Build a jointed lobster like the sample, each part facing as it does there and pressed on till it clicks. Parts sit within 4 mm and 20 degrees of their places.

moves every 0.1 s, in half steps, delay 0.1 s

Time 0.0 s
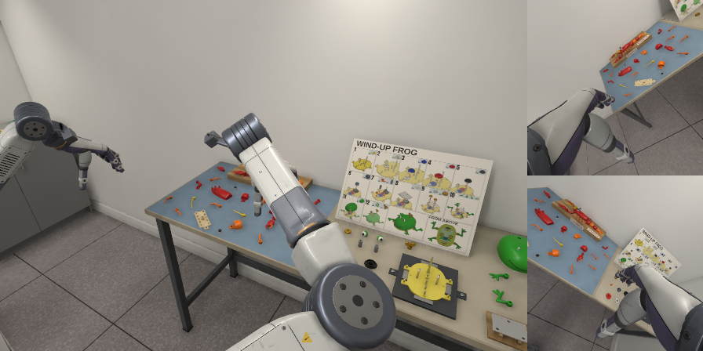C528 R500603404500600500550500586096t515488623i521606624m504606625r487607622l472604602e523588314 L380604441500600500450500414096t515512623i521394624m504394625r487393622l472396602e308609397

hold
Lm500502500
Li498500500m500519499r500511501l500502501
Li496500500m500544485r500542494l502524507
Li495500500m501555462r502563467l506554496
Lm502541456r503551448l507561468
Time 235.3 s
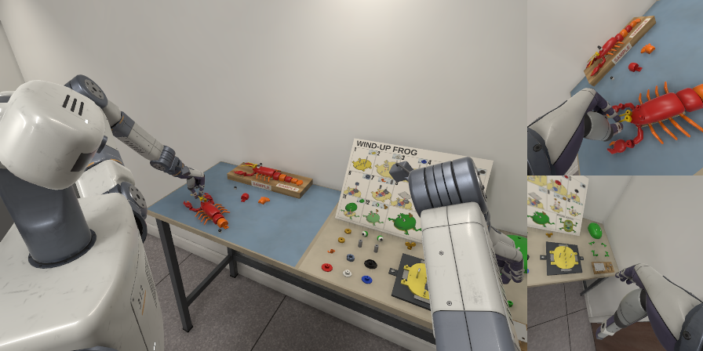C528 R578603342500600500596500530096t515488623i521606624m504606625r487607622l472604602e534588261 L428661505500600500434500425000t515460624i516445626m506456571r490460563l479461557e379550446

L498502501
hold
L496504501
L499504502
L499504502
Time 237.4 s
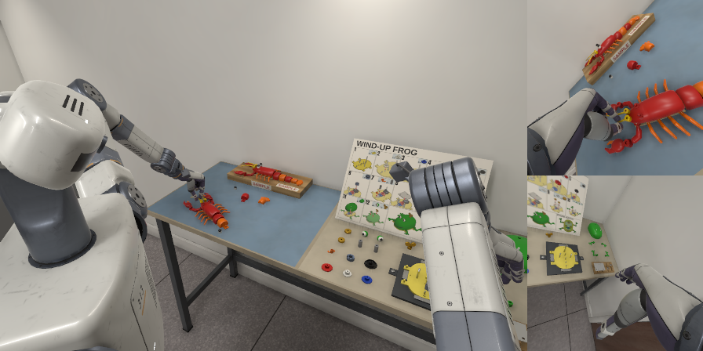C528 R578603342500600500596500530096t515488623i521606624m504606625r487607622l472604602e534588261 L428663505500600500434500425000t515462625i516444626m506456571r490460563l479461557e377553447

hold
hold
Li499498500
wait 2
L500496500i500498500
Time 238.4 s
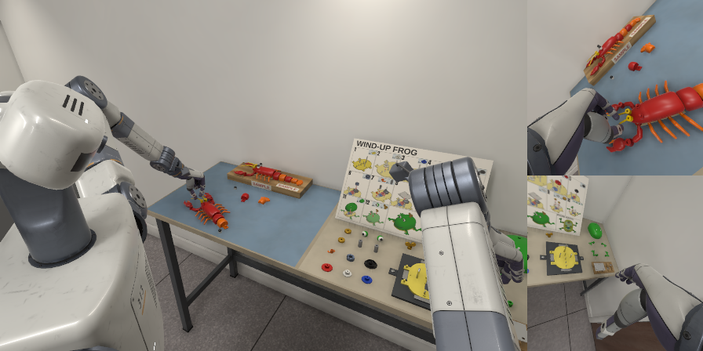C528 R578603342500600500596500530096t515488623i521606624m504606625r487607622l472604602e534588261 L428660505500600500434500425004t515466625i515438625m507456572r490460564l479461558e379550446

L501492481491500490500m500500502
L502498472485500486500r500500501
L503500468484500482500
L502500472487500485500
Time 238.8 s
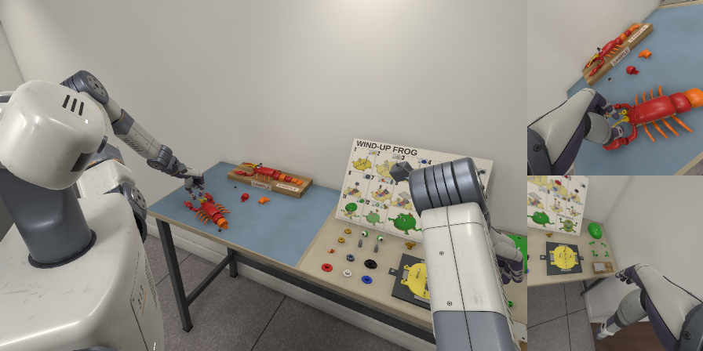C528 R578603342500600500596500530096t515488623i521606624m504606625r487607622l472604602e534588261 L429659500508599493434500425005t515467625i516439625m507456574r490460566l478461559e382546445

hold
hold
hold
hold
L502500501
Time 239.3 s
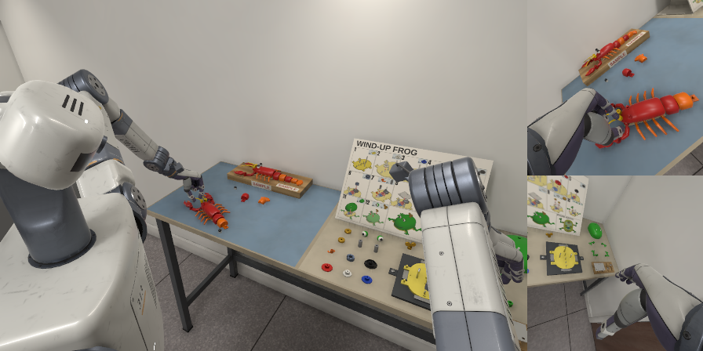C528 R578603342500600500596500530096t515488623i521606624m504606625r487607622l472604602e534588261 L429659498512599490434500425005t515467625i516439625m507456574r490460566l478461559e381546445

L504502501
L504510501
L502518501
L501524502
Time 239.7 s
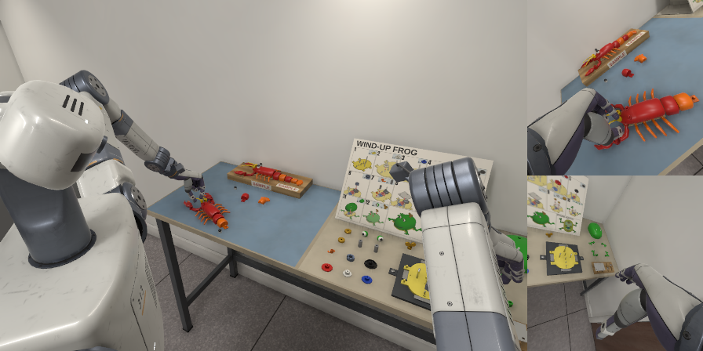C528 R578603342500600500596500530096t515488623i521606624m504606625r487607622l472604602e534588261 L430661498512599490434500425005t515467625i516439625m507456574r490460566l478461559e381548446

L498522501
L499518498498498501500
Li499497501
hold
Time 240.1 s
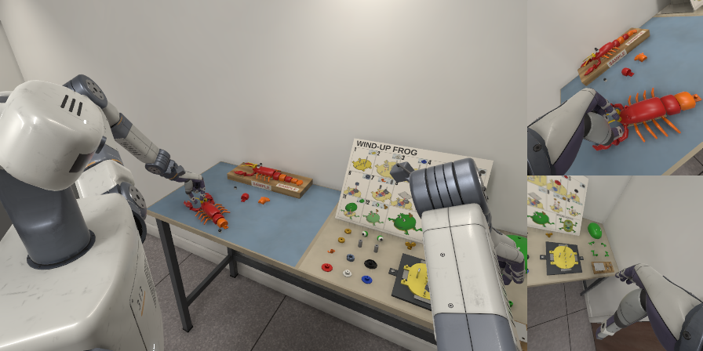C528 R578603341500600500596500530096t515488623i521606624m504606625r487607622l472604602e534588261 L430662498513599491435501424004t515467625i516441625m507456574r490460566l478461559e379550446

Li499497501
Li499496501
L498510499
L498500499i499495502
L498490499
L498480501
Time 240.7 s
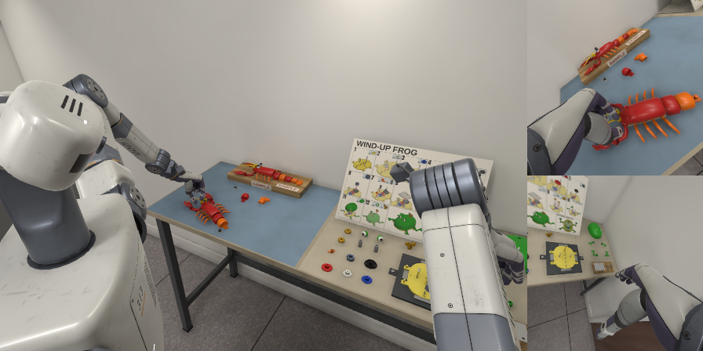C528 R578603342500600500596500530096t515488623i521606624m504606625r487607622l472604602e534588261 L429661498512599490435500424006t515467625i515437626m507456574r490460566l478461559e381548446

L510476514501502502500t500506500i499493500
L527480536503502503500i500496499
L551490567504504505500
L572498596507504508500i500500499
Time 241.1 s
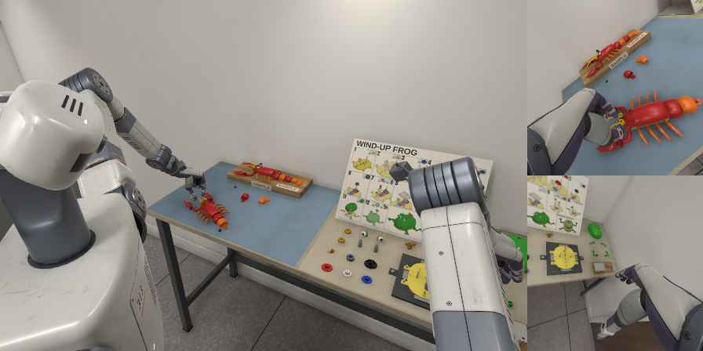C528 R578602341500600500596500530096t515488623i521606624m504606625r487607622l472604602e534588261 L432658502511599491434500425013t515472625i515433626m507456574r490460566l478461559e389545448

L585502615509506510500
L591502621509506510500
L586508617509506510500
L578516604509506508500
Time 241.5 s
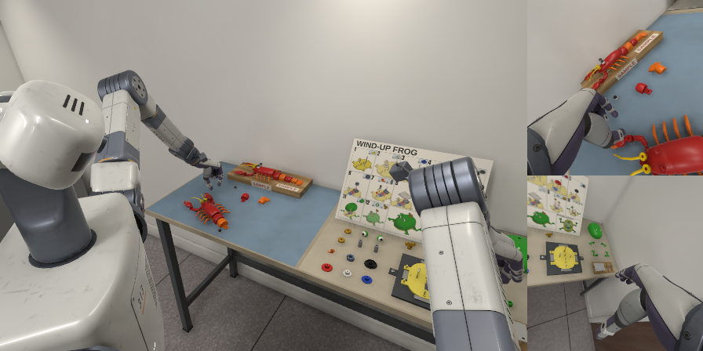C528 R578603342500600500596500530096t515488623i521606624m504606625r487607622l472604602e534588261 L448658523504600495431499427014t515473625i515433625m507456574r490460566l478461559e414552458

L562526584508504506500
L545532562507502504500
L525528536
L511516518
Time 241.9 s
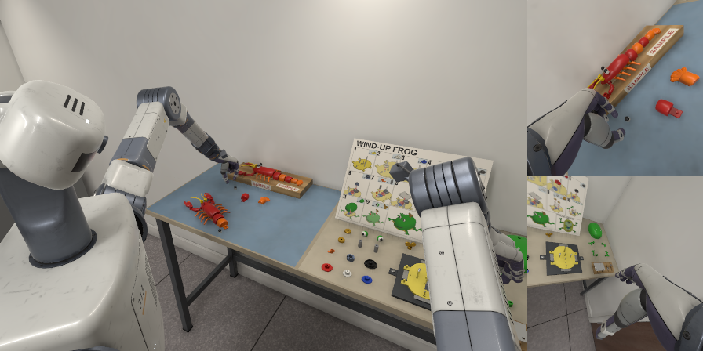C528 R578603342500600500596500530096t515488623i521606624m504606625r487607622l472604602e534588261 L459663538500600499429499429014t515473625i515433625m507456574r490460566l478461559e425563463

hold
hold
hold
L505510494500502500500
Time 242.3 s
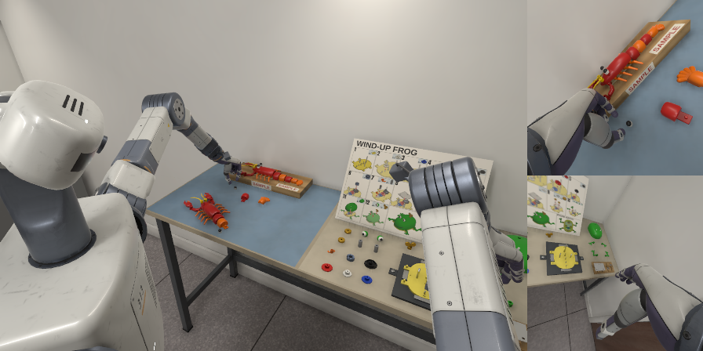C528 R578603342500600500596500530096t515488623i521606624m504606625r487607622l472604602e534588261 L460664539500600500429500429014t515473625i515433625m507456574r490460566l478461559e425564464

L509520489
L509528487
L505528490502500499500
L503524495
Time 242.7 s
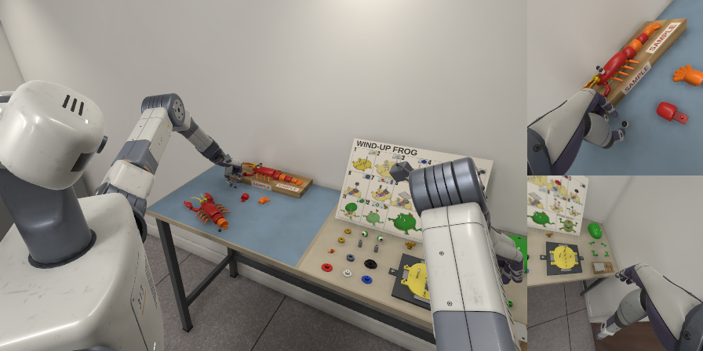C528 R578603342500600500596500530096t515488623i521606624m504606625r487607622l472604602e534588261 L461668537500600500429500430014t515473625i515433625m507456574r490460566l478461559e424566464

L501518498
L500510500
hold
hold
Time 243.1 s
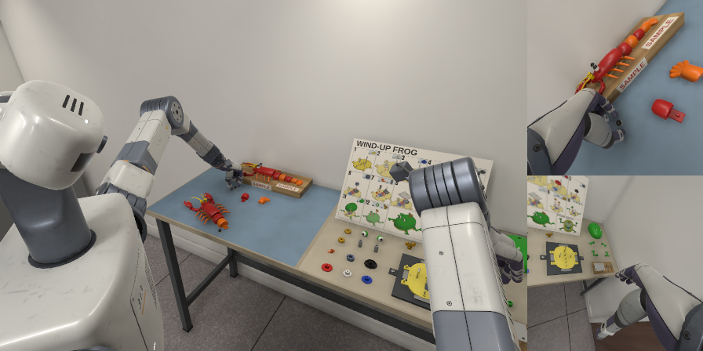C528 R578603342500600500596500530096t515488623i521606624m504606625r487607622l472604602e534588261 L462671537500600500429500430014t515473625i515433625m507456574r490460566l478461559e423568465

Lt500494500i500504500
hold
Lt500494500i500504500
Lt500495500i500504500
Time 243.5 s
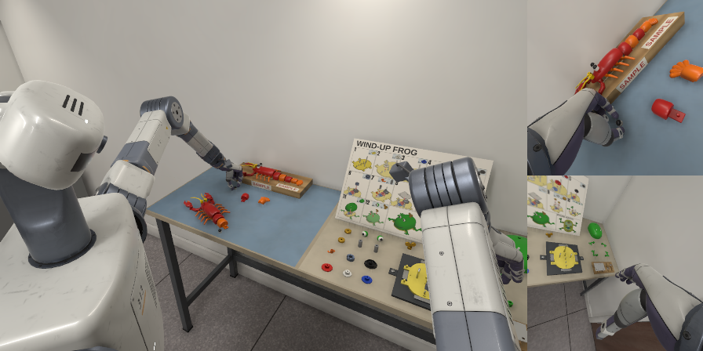C528 R578603342500600500596500530096t515488623i521606624m504606625r487607622l472604602e534588261 L462671537500600500429500430006t515468625i515437625m507456574r490460566l478461559e423568465

Lt500495500i500504500
Lt500495500i500504500
Lt500494500i500505500
Lt501496499i501503499
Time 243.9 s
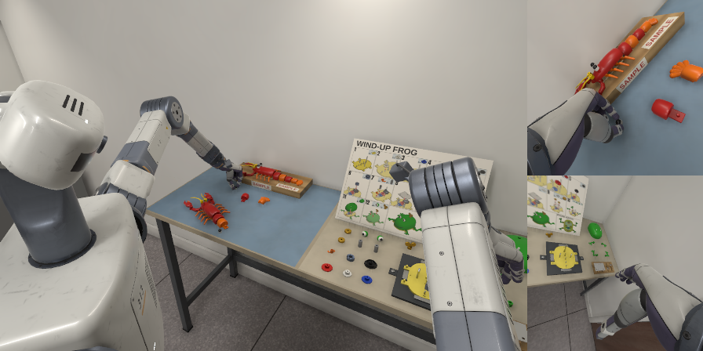C528 R578603342500600500596500530096t515488623i521606624m504606625r487607622l472604602e534588261 L462671537500600500429500430001t515464625i515440626m507456574r490460566l478461559e423567465

Lt501496498i501504498m500500497r500500498l501500498
L500496500r500500497
L500490500t500496498m500500497l501500497
L500480500m500500497r500500497
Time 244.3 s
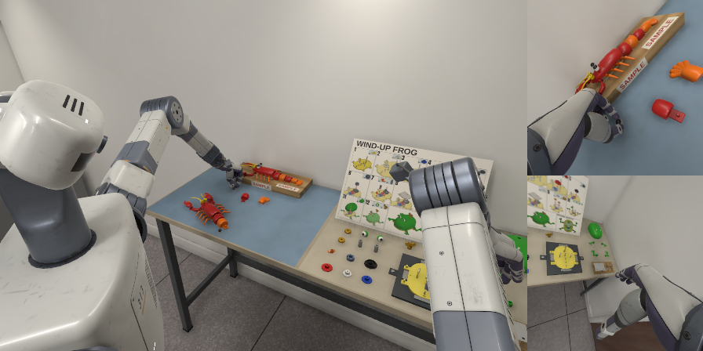C528 R578603342500600500596500530096t515488623i521606624m504606625r487607622l472604602e534588261 L462670537500600500429500430000t515463624i516440625m507456571r490460563l479461557e423567465

L500476500
L500482500m500500498r500499498l500499499
hold
hold
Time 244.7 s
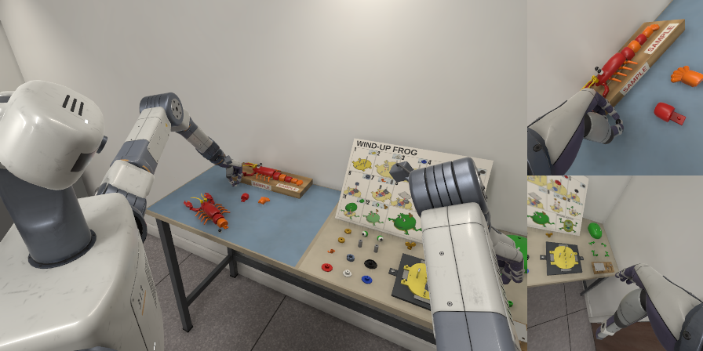C528 R578603342500600500596500530096t515488623i521606624m504606625r487607622l472604602e534588261 L461667537500600500429500430001t515463624i516440625m507456569r490459561l479460555e424564464

hold
L495476489
L486452473500498500500
L466446441500494500500
L447460411500490500500
